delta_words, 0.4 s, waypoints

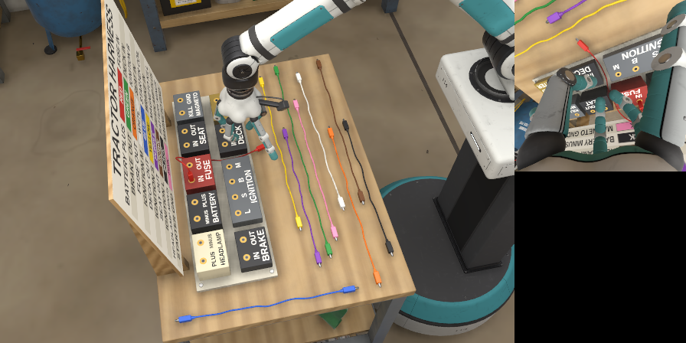R -91 1029 798, -7 100 4, -90 -5 -42, 29, tips 0 -22 144, 111 -36 131, 14 19 145, -13 18 145, -110 -36 132. Base. Camera 1171, -4 84 55, 100 5 0

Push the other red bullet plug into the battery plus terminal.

R right 44 down 58 away 38 tipaway 0 open 11t500494503i502499498m502503502r497504502l497499497 B500500500
